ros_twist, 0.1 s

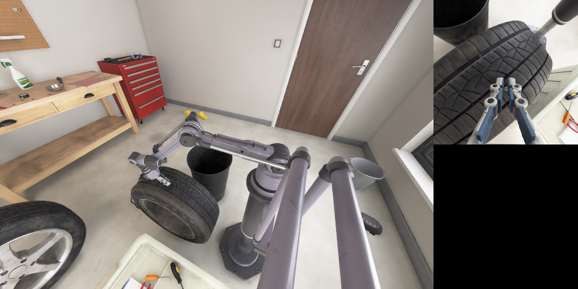R 518 73 682, -36 -24 -90, -77 62 14, 8. Camera 37 403 1396, 33 -69 -64, -90 -43 0

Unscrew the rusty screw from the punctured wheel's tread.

twist: {linear: {x: 0.000, y: 0.000, z: -0.015}, angular: {x: 0.00, y: 0.00, z: 0.00}}
gripper: {position: 0.009}
